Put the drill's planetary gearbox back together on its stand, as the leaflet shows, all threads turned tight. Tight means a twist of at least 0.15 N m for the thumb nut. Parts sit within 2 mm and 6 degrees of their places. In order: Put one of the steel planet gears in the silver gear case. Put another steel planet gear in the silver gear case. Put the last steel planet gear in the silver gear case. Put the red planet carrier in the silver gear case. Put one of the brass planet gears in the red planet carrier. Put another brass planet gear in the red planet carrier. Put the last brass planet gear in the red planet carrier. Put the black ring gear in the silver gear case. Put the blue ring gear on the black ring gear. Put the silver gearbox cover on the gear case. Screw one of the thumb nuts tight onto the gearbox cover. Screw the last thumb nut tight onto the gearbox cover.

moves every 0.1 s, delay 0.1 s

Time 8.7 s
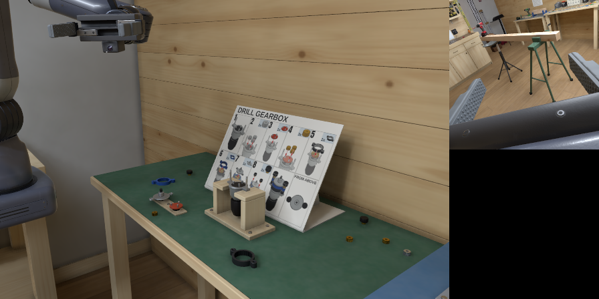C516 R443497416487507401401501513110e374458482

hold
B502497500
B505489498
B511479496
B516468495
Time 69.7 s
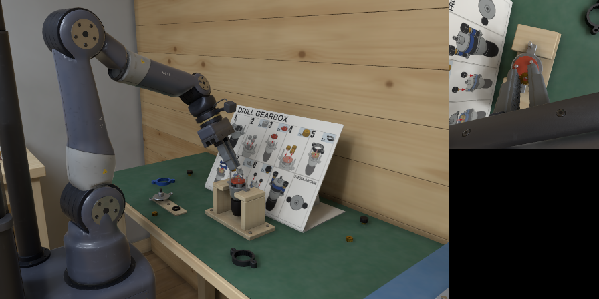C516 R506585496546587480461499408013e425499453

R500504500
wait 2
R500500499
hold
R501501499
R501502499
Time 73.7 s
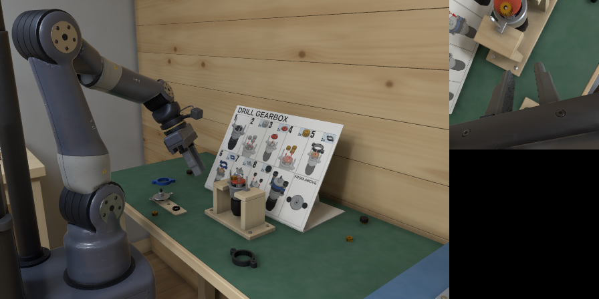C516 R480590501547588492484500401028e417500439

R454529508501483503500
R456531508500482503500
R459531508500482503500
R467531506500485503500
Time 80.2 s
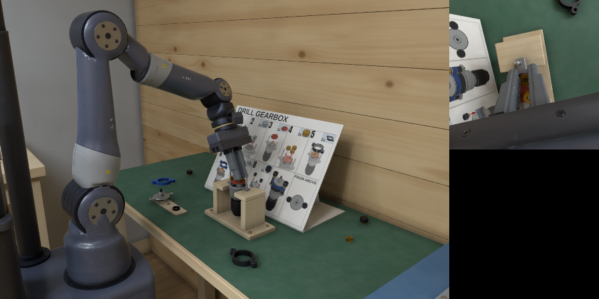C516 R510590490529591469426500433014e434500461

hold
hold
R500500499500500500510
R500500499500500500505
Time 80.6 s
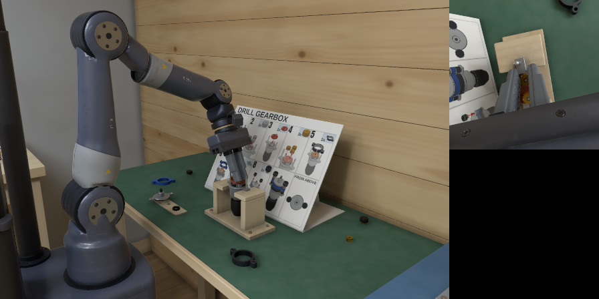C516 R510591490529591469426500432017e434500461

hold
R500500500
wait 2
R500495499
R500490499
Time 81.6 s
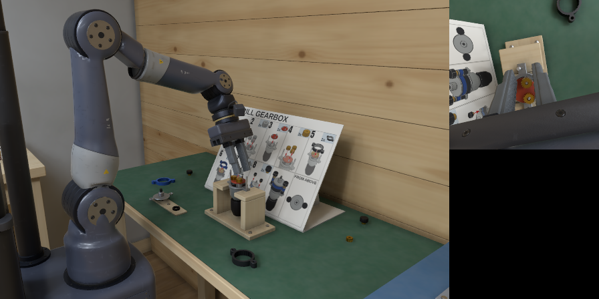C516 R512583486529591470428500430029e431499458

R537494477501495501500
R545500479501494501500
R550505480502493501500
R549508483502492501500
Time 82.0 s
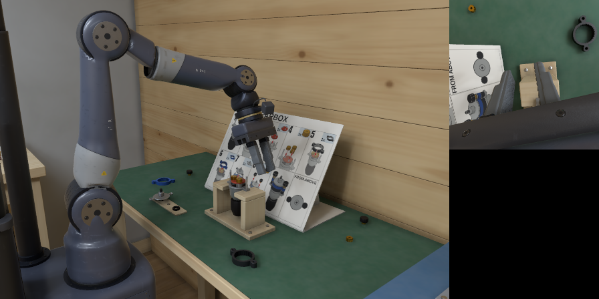C516 R530582477529592475435500424029e440500460

R550511484501490501500
R550514486501489501500
R548518488501489501500
R547522489501488501500
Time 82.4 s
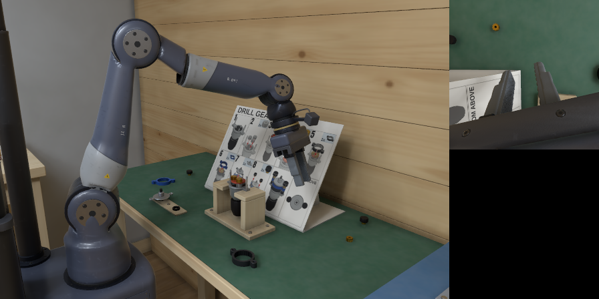C516 R552588471530594481447500415029e458505462

R544526491501488501500
R542530493501487501500
R538533497501486501500
R533537499501486501500
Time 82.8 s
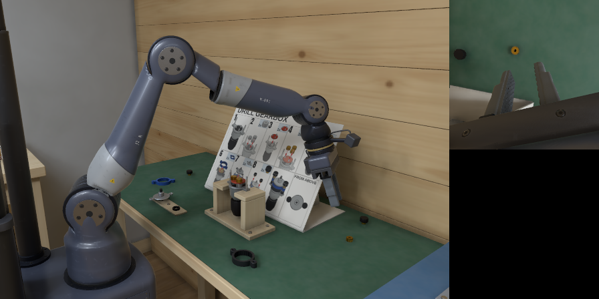C516 R571601468530595489465500406029e475515462

R525536500500488501500
R516532501500490501500
R508522502500494500500
R503513501
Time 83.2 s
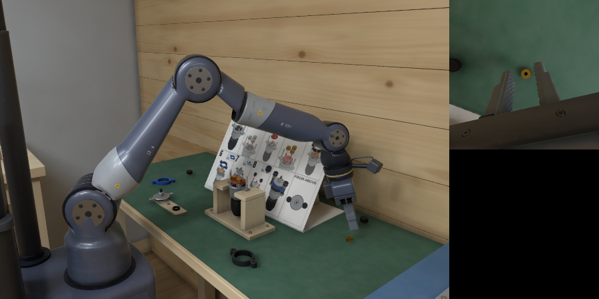C516 R579615468530595493479500402029e486523462

R500504500
R499501500
hold
hold
hold
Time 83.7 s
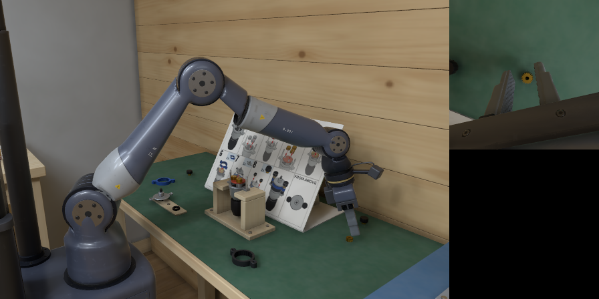C516 R579616468530595493479500402029e486523462

hold
R498499500
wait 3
R499502499501499500500
R499506500
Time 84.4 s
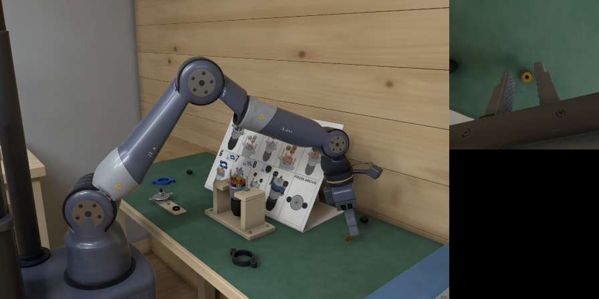C516 R579616468530595493479500402029e486523462

R498510500
R498512501
R499509500
R499505500
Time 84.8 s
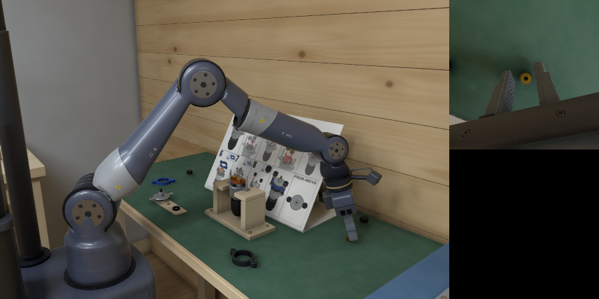C516 R578621468530595494480500402029e487524462

hold
hold
R500499500500500500472
hold
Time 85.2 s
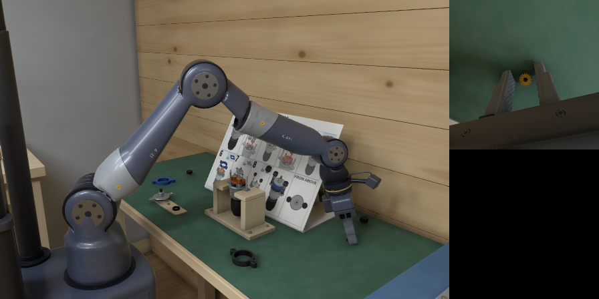C516 R578622468530595494480500402029e488525462

hold
R499499499
hold
hold
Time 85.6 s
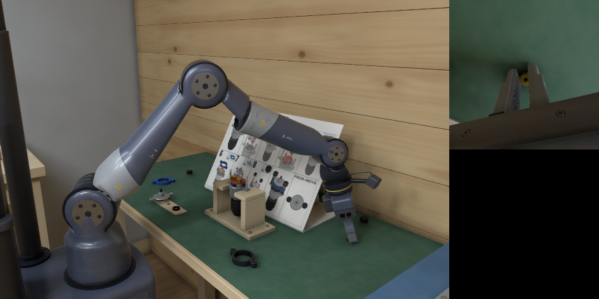C516 R578622468530595494480500402013e488525462

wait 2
R499496500
R498492500
R495484500
R490477499500499500500
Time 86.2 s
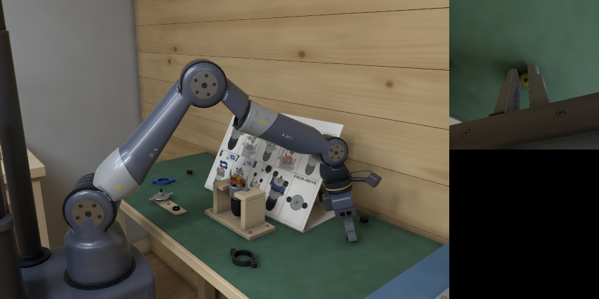C516 R578619468530595494480500402013e486523462

R481470500500498500500
R473466502500497500500
R466464505500496500500
R462466508500495500500
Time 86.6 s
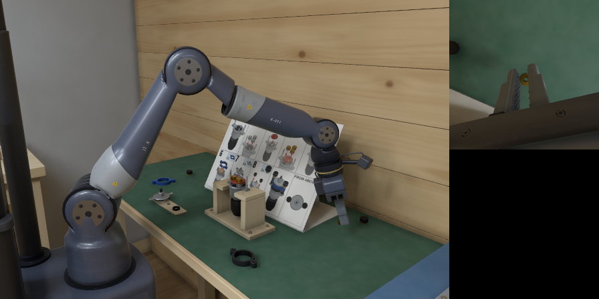C516 R569606469531595495483500401013e473513461

R459469511500495500500
R458471512500494501500
R456472514500493501500
R456474516500492501500
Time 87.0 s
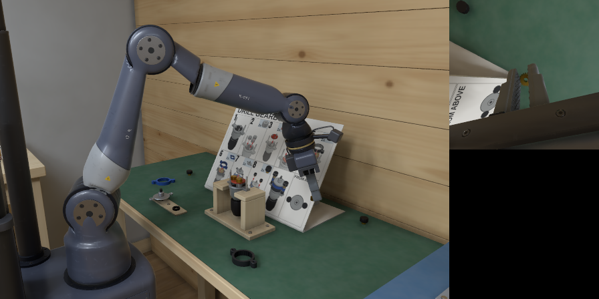C516 R551593474531595498492500400013e454504459

R455477518500491501500
R456479519500491500500
R456480520500490500500
R456483522500489501500
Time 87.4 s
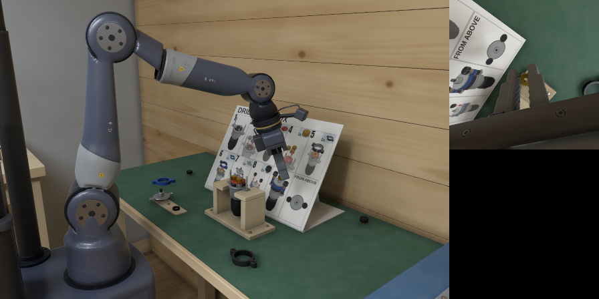C516 R534584481531595501503500400013e439500458

R458487526500487501500
R463493527500487501500
R474502525501489501500
R486511521501491500500
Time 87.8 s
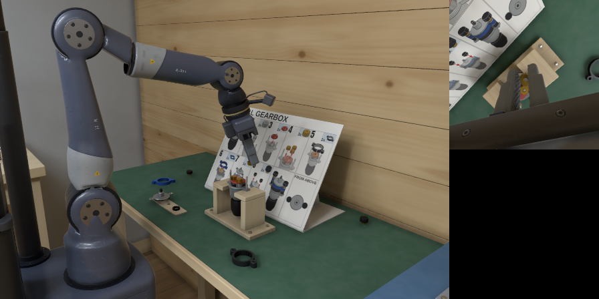C516 R514578493530595507523500403013e424499453

R496518513500495500500
R500520506500498500500
R501516502
R501509500
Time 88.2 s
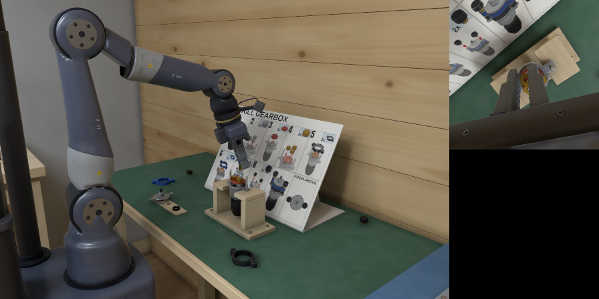C516 R512586498530595509530500405013e427499455

R501504499
hold
R500500500
hold
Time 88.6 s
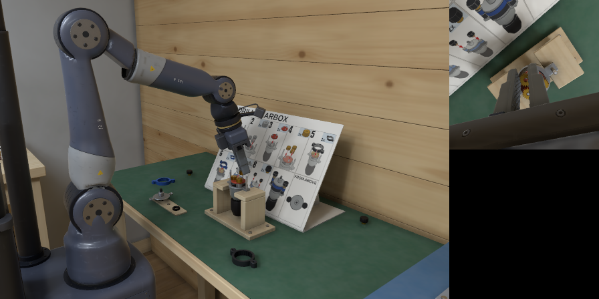C516 R513588498530595509530500405013e427499455

hold
hold
R501500499
hold
hold
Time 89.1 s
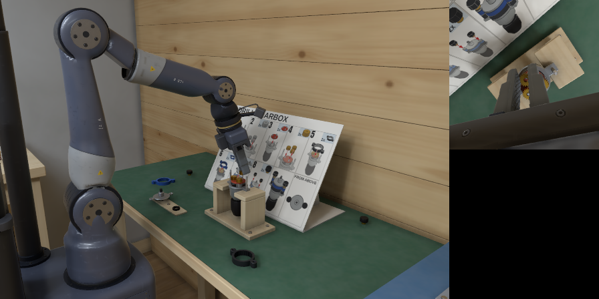C516 R513588498530595509530500405013e428499455

hold
R500501499
R500502499
R500503499
R500503499
R500504499
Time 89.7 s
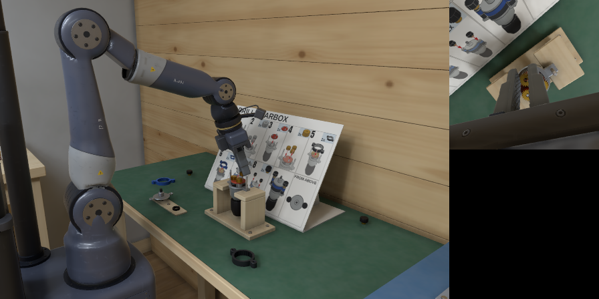C516 R513589498530595509530500405013e428499455

R501505499
R501505499
R500504500
hold
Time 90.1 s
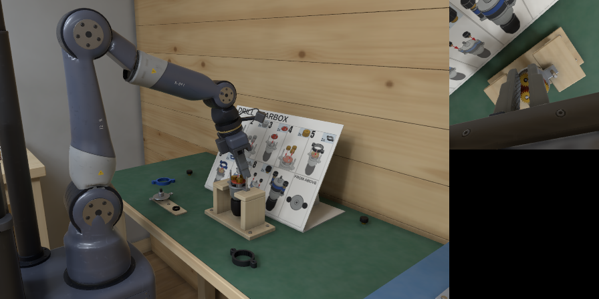C516 R513591498530595509530500405013e429499456

hold
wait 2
R500500499500500500510
R500500499500500500505
hold
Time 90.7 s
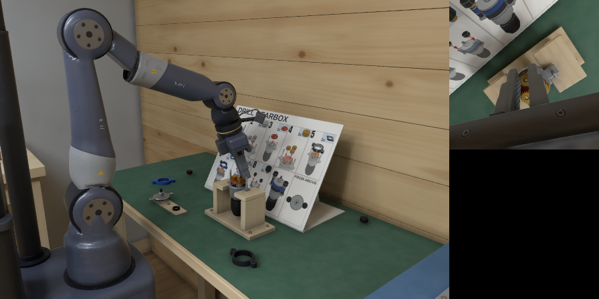C516 R513591498530595509530500405013e429499456

hold
hold
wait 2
R500499500500500500482
hold
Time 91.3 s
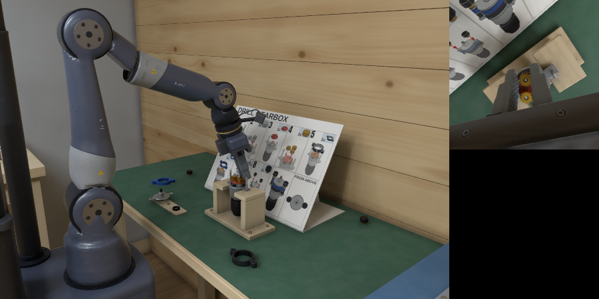C516 R513591498530595509530500405018e429499456

hold
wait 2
R499500500
hold
hold
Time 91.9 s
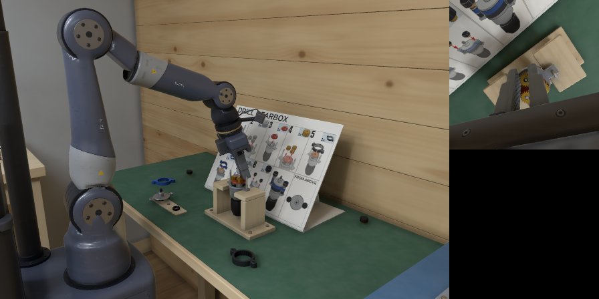C516 R513591498530595509530500405013e429499456

R500500500500500500510
R500500500500500500506
hold
hold
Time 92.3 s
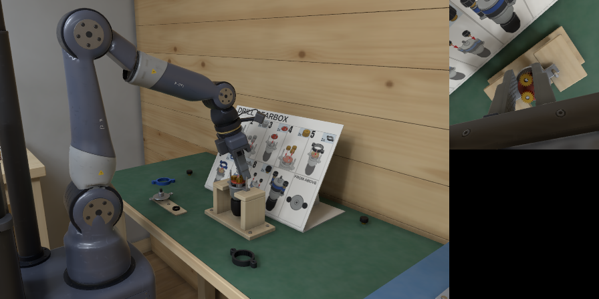C516 R513591498530595509530500405019e429499456

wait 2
R500495499
R500489498
R500482493500501500500
R500479486500503500540
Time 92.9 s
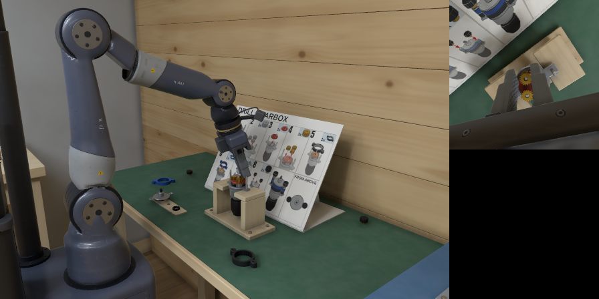C516 R513588497530595509530500404019e427499454

R499482472500507500540
R499487459500511500540
R499495450500514500532
R500503446500516500500
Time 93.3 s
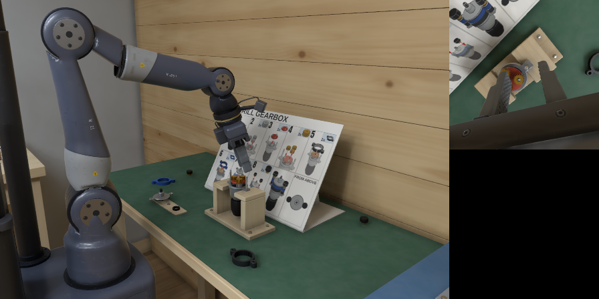C516 R512581484531595506518500402047e419499451

R500511445500517500500
R499518448500516500500
R499527451499515501500
R499534456499514500500
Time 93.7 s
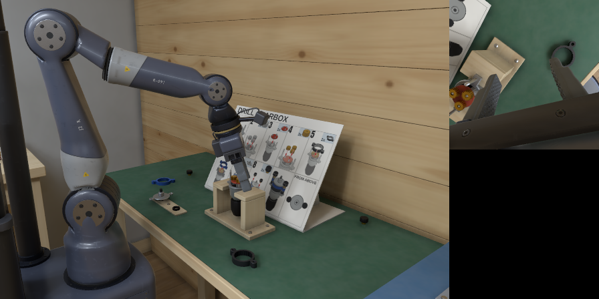C516 R512585463531595500496501400065e416499452

R500540466499511500500
R499544475500508500500
R500544484500505500500
R500538491499503500500
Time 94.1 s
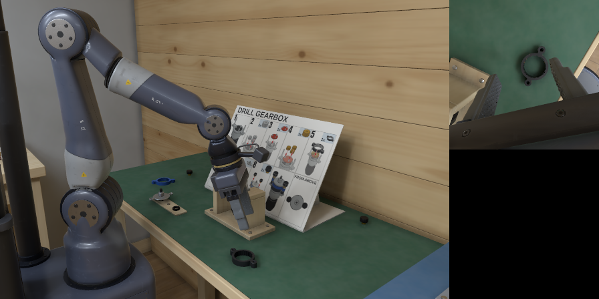C516 R512602448530595495480501402065e424499453

R499527496
R499515499
R500506500
hold
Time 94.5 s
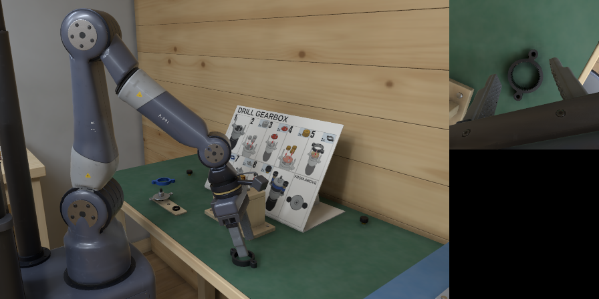C516 R511615446530595493477500403065e435499453

hold
hold
R500504500
R500508501
R500513502
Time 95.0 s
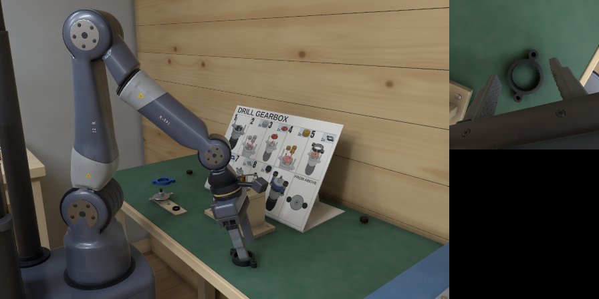C516 R511616446530595493477500403065e436500453

R500515502
R500512501
R500507500
hold
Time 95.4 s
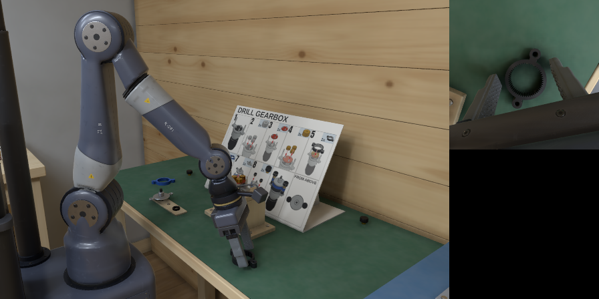C516 R512621446530595493477500403065e440500453

hold
R500500500500501500460
R500500500500501500460
R500500500500500500460
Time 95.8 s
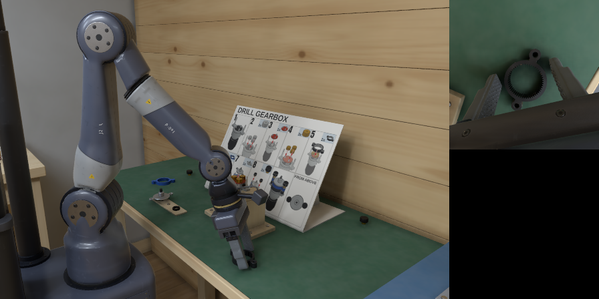C516 R512622446530595493476500403059e441500453

R500500500500500500460
R500500500500500500490
R500500500500500500490
R500500500500500500490
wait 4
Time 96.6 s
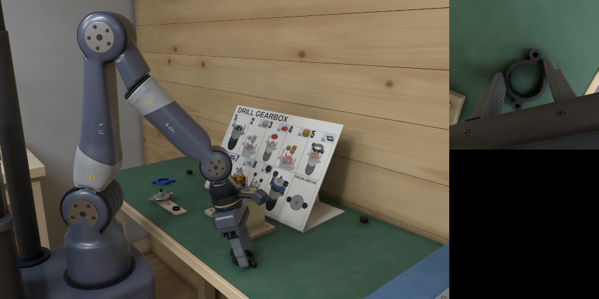C516 R512622446530595493476500403051e441500453

R500497500
R500492500
R500483500500501500500
R500474501500503500500
R500464505500505500500
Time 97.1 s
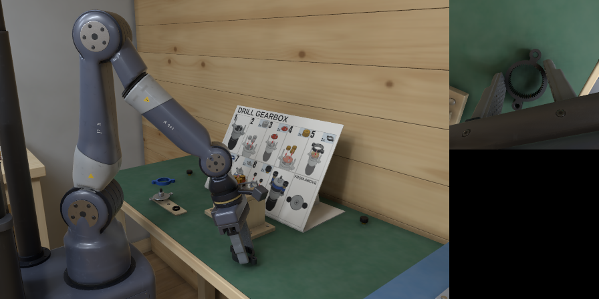C516 R512617446530595492475500403051e435499453

R499458510500506500500
R499455516500506500500
R500454522501505500500
R500458529
